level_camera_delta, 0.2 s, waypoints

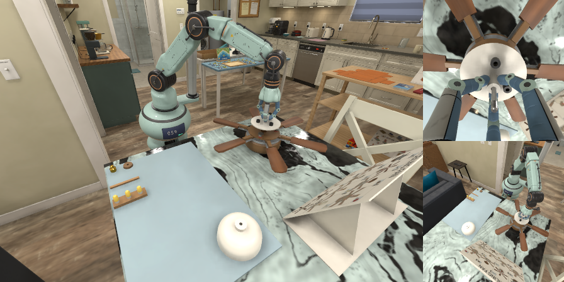R 256 417 793, 2 100 1, 58 -1 -81, 16, tips 0 -16 145, 14 8 146, -14 8 145. Base. Camera 574, 0 57 82, 100 0 0

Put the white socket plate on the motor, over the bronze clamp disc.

R501513500500500500486t500517491i480487487m520490488 B500500500
